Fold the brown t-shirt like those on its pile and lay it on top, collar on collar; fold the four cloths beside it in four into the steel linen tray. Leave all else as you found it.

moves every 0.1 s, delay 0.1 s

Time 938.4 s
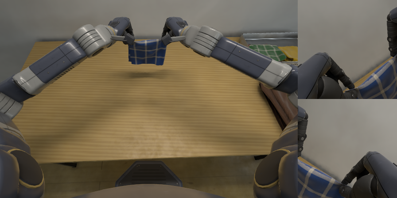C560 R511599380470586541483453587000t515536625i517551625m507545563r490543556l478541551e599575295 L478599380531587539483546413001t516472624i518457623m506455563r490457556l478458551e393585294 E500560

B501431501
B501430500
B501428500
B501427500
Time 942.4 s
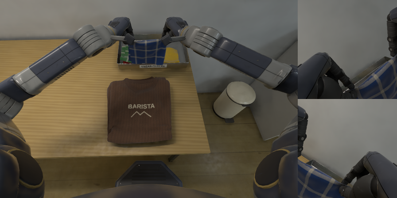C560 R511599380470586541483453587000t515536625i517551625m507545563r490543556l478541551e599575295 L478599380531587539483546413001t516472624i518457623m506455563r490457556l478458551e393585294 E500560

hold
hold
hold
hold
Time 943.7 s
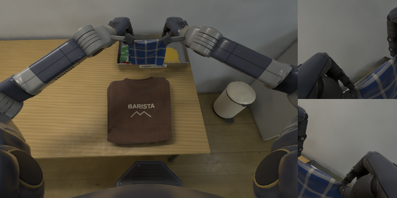C560 R511599380470586541483453587000t515536625i517551625m507545563r490543556l478541551e599575295 L478599380531587539483546413001t516472624i518457623m506455563r490457556l478458551e393585294 E500560

B507496500
B516492500
B520490500
B514493500
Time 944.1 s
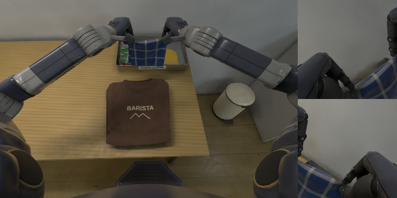C560 R511599381470586541483453587000t515536625i517551625m507545563r490543556l478541551e599575296 L478599380531587539483546413001t516472624i518457623m506455563r490457556l478458551e393585295 E500560

hold
hold
hold
hold
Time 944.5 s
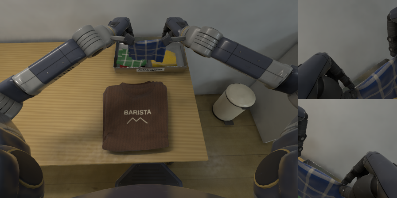C560 R511599379470586541483453586000t515536625i517551625m507545563r490543556l478541551e599575295 L478599379531586540483546413001t516472624i518457623m506455563r490457556l478458551e393585294 E500560

hold
hold
hold
hold
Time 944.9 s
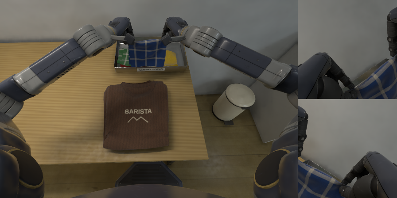C561 R511600380470586540483453587000t515536625i517551625m507545563r490543556l478541551e598575295 L478600380531587539483545413001t516472624i518457623m506455563r490457556l478458551e393584293 E500560

hold
hold
hold
Re499500502 Le501501503
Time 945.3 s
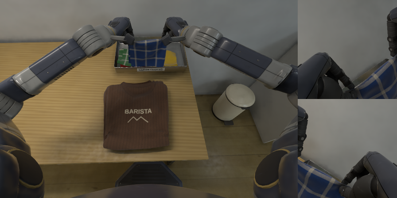C560 R511599380470586541483453587000t515536625i517551625m507545563r490543556l478541551e599575295 L478599380531587539483546413001t516472624i518457623m506455563r490457556l478458551e393585294 E500560

R500499500e500502503 L501499500e500502504
Re500503503 Le499504505
Re501503504 Le499505505
Re501504504 Le499506506
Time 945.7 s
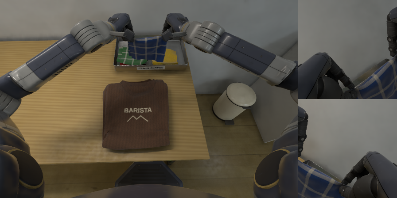C560 R511594380470586541483453587000t515536625i517551625m507545563r490543556l478541551e599571296 L478594380531587539483546413001t516472624i518457623m506455563r490457556l478458551e392581295 E500560

Re500505503 Le499506505
Re500504503 Le500505505
R500499499e500504502 Le500505504
R500500498e500504502 L500500498e500505503
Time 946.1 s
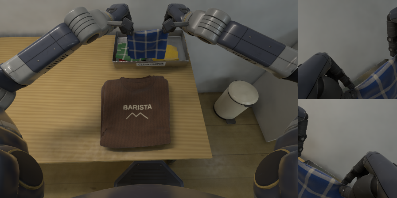C560 R511587380470586541483453587000t515536625i517551625m507545563r490543556l478541551e600565297 L478587380531587539483546413001t516472624i518457623m506455563r490457556l478458551e392576297 E500560

R500500498
hold
L500500499
hold
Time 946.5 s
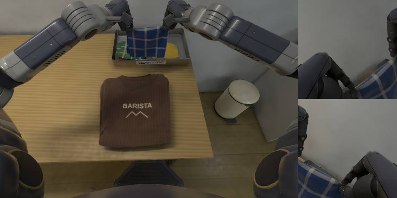C560 R511585380470586541483453587000t515536625i517551625m507545563r490543556l478541551e600564297 L478585380531587539483546413001t516472624i518457623m506455563r490457556l478458551e392575298 E500560

hold
hold
hold
R500499499
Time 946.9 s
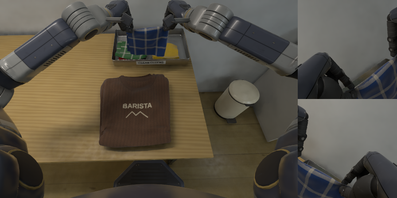C560 R511585380470586541483453587000t515536625i517551625m507545563r490543556l478541551e600564297 L478585380531587539483546413001t516472624i518457623m506455563r490457556l478458551e392575297 E500560

hold
hold
hold
hold
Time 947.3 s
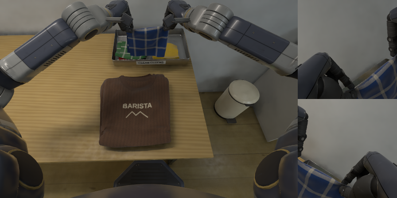C560 R511585380470586541483453587000t515536625i517551625m507545563r490543556l478541551e600564297 L478585380531587539483546413001t516472624i518457623m506455563r490457556l478458551e392575297 E500560

hold
hold
hold
hold
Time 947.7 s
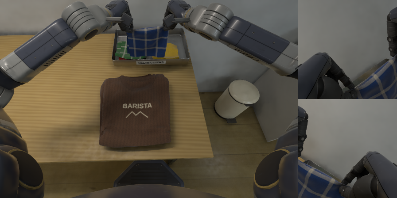C560 R511585380470586541483453587000t515536625i517551625m507545563r490543556l478541551e600564297 L478585380531587539483546413001t516472624i518457623m506455563r490457556l478458551e392575297 E500560

hold
hold
hold
Le504509501
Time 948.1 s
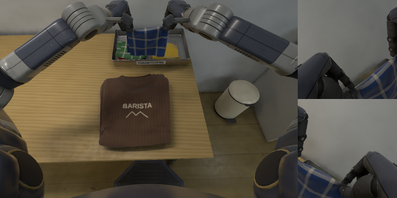C560 R511585380470586541483453587000t515536625i517551625m507545563r490543556l478541551e600564297 L478585380531587539483546413001t516472624i518457623m506455563r490457556l478458551e392575297 E500560

Le511525500
Le518534500
L500499499e521535499
Le524534499
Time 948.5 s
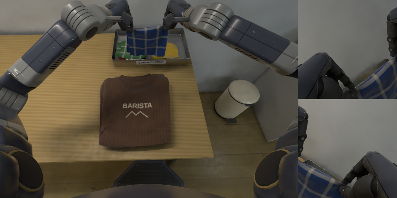C560 R511585380470586541483453587000t515536625i517551625m507545563r490543556l478541551e600564297 L478585380531587539483546413001t516472624i518457623m506455563r490457556l478458551e398587297 E500560

Le526532498
Le527529498
Le528526497
Le529523497
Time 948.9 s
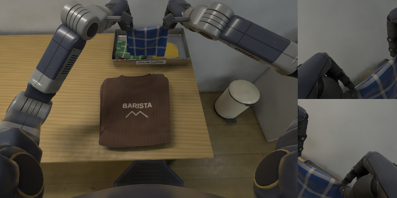C560 R511585380470586541483453587000t515536625i517551625m507545563r490543556l478541551e600564297 L478585380531587539483546413001t516472624i518457623m506455563r490457556l478458551e410600296 E500560

Le529520497
R501500500 L501500500e525516498
R503500504501500500500 L503500504501500500500e516508500
R505501508503500500500 L505501508503500500500e507501502
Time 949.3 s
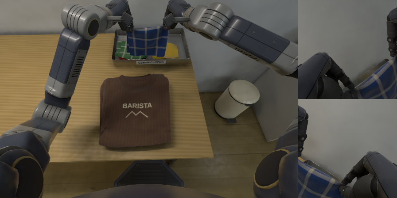C560 R512585381470586541483453586000t515536625i517551625m507545563r490543556l478541551e600564297 L479585381531586539482546413001t516472624i518457623m506455563r490457556l478458551e420607295 E500560

R508502513504500500500 L507502513504500500500
R510503517504500500500 L510503517504499500500
R512504519505500500500 L512503519505499500500
R512504520505500500500 L512504520506500500500
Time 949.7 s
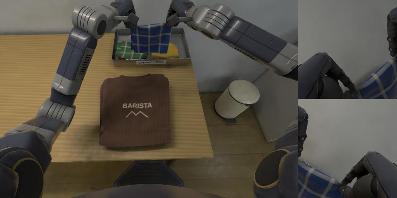C560 R516586388470583546482448583000t515536625i517551625m507545563r490543556l478541551e600567296 L483586388531584545483551416001t516472624i518457623m506455563r490457556l478458551e423606297 E500560

R512505521506500500500 L512505520506500500500
R511505520506500500500 L512505520506500500500
R512506520506500500500t501511497i502489496e497504502 L511506520506500500500
R512506521505500500500t501510497i502490497e497503502 L511506520506500500500
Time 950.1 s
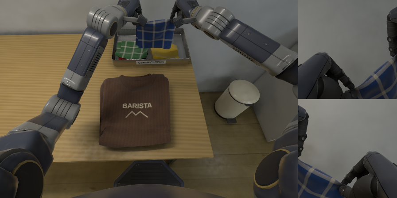C560 R521589398470579553482441579000t515536625i517551625m507545563r490543556l478541551e599570296 L488589398531580551483558420001t516472624i518457623m506455563r490457556l478458551e426605299 E500560

R511506521505499500500 L511507520506499500500
R511507520505499501500 L511507520505499500500
R511508520505500501500t500512497i501489496 L511507520505500499500
R512508520505500500500i501490497 L511508520505500499500
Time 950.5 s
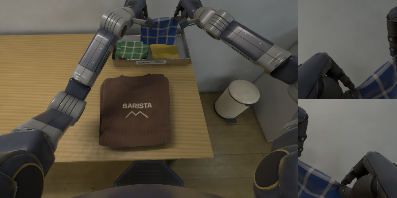C560 R526592408469575558482436574000t516535625i517550625m507545563r490543556l478541551e597573298 L493592408530576557483564425001t516472624i518457623m506455563r490457556l478458551e431604301 E500560

R512508520505500500500t500514496i501489496 L511509520505499500500
R511509520505500500500t501512497i502490497 L511509519505499500500
R510511520505500500500t501514496i502488496 L510510519505499500500
R509511520505499500500t501512496i502490496 L508511519505499500500
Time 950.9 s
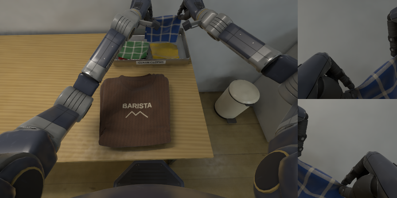C560 R531597418469571563481431570000t515535625i517550625m507545563r490543556l478541551e593575300 L498597417530572563484568429001t516472624i518457623m506455563r490457556l478458551e437602304 E500560

R507512520504499500500t501514496i502488496 L507511519505499500500
R505512520504500500500t501511497i502489496 L505512519504499500500
R504513519504500500500 L504513518504499500500
R504514518503499500500t500513496i501487495 L503513517504499500500
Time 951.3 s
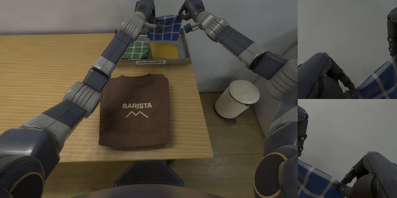C560 R534602427468567566481427565000t515536625i517551626m507545563r490543556l478541551e586576305 L501602426529568567484573433001t516472624i518457623m506455563r490457556l478458551e445598306 E500560

R503513517503499500500t500511497i501489496 L502514515503499500500
R502511514503500500500 L501511513502499500500
R500509509t501512496i502488495 L500509509502499500500
R500506505501500500500t501511496i502489496 L500506504
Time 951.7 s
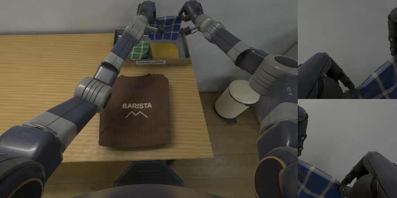C560 R536608434467565568480425563000t515536625i517551625m507545563r490543556l478541551e576576310 L502608433528566570485575435001t516472624i518457623m506455563r490457556l478458551e455594307 E500560

R499502501
Rt501511497
L498498498
R499499498
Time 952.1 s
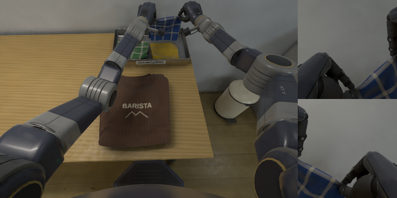C560 R536609435467565569480424562000t515536625i517551626m507545563r490543556l478541551e574576311 L502609433528566570485575436001t516472624i518457623m506455563r490457556l478458551e457594307 E500560

hold
hold
hold
hold
